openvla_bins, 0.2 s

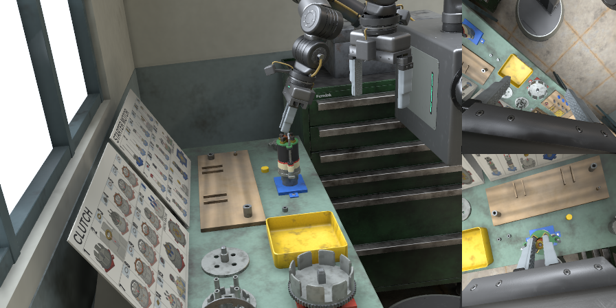R 145 -74 1458, -28 89 35, -6 -38 92, 17. L 286 -114 1051, 10 92 39, 52 28 -80, 110. Base. Camera 1490, -10 -92 -39

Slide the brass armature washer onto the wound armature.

129 134 130 128 128 128 0 128 128 128 128 128 128 255 128 128 128
